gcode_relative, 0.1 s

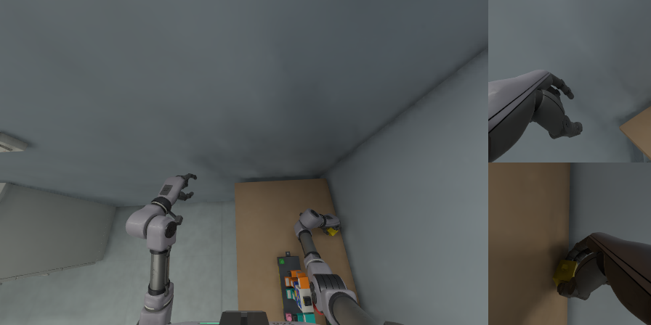R 248 -473 22, -58 -42 -70, 59 -81 0, 42, tips 15 17 125, 23 73 125, 5 74 126, -11 40 66, -27 37 60. L 404 214 331, 31 -29 -91, -94 7 -34, 32, tips 15 -14 124, 23 -78 126, 5 -43 74, -11 -40 66, -27 -38 59. Base. Head 0 66. Camera 219 0 980, 41 0 -91, 0 -100 0

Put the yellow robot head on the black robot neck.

T1 G91 G1 X0.0 Y0.1 Z4.9 A0.0 B0.0 C0.0 S24.7
T1 M100 (thumb) 0.0 3.3 -1.0
T1 M100 (index) 0.0 -1.4 -0.5
T1 M100 (middle) 0.0 -1.9 -0.5
T1 M100 (little) 0.0 0.0 -1.0
T2 G91 G1 X0.0 Y0.0 Z0.0 A0.0 B0.0 C0.0 S31.6
